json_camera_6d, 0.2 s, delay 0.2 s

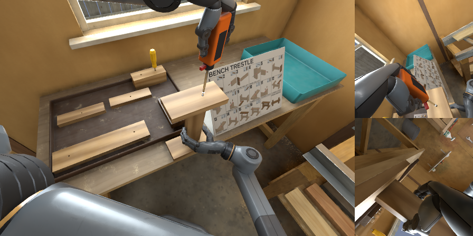R 64 49 647, -43 -73 53, -90 35 -25, 63, tips 17 8 124, 27 87 125, 6 88 124, -16 88 121. L 81 -167 375, 3 58 82, -71 59 -38, 35, tips 15 -19 123, 26 -70 125, 6 -71 125, -14 -63 121. Base. Camera 1499, 0 -60 -80
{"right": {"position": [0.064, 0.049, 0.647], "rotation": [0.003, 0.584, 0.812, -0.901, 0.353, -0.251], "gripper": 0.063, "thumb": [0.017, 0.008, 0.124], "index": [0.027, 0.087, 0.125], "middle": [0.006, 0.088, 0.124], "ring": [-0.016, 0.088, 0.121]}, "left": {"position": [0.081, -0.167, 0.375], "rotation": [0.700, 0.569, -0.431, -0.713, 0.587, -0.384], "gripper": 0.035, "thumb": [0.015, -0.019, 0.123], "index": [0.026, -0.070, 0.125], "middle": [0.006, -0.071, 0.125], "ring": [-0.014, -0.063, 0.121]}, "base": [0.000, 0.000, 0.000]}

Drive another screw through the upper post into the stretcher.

{"right": {"position": [0.065, 0.051, 0.650], "rotation": [0.004, 0.589, 0.808, -0.902, 0.351, -0.252], "gripper": 0.048, "thumb": [0.023, 0.056, 0.111], "index": [0.028, 0.060, 0.122], "middle": [0.004, 0.071, 0.121], "ring": [-0.021, 0.081, 0.120]}, "left": {"position": [0.081, -0.159, 0.391], "rotation": [0.694, 0.574, -0.435, -0.720, 0.575, -0.390], "gripper": 0.020, "thumb": [0.021, -0.062, 0.106], "index": [0.024, -0.042, 0.115], "middle": [0.006, -0.054, 0.119], "ring": [-0.014, -0.063, 0.121]}, "base": [0.000, 0.000, 0.000]}
